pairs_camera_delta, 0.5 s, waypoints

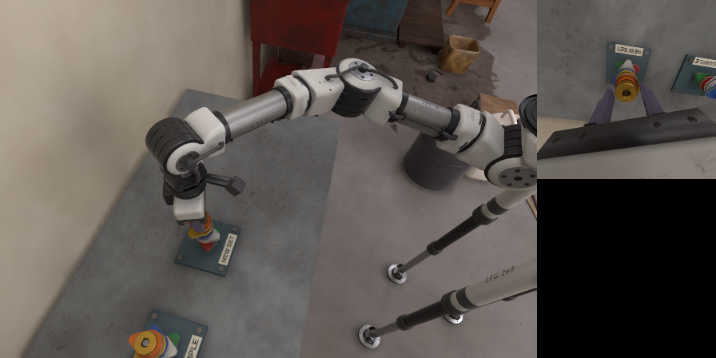R -143 74 634, -4 54 84, 12 84 -53, 45. Base. Camera 753, 4 -54 -84

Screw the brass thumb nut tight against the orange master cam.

position x=+0 y=+1 z=+0 rotation rx=+0.1 ry=-0.3 rz=-0.5 grip=-40 | base forward=+0 left=+0 turn_left=+0.0
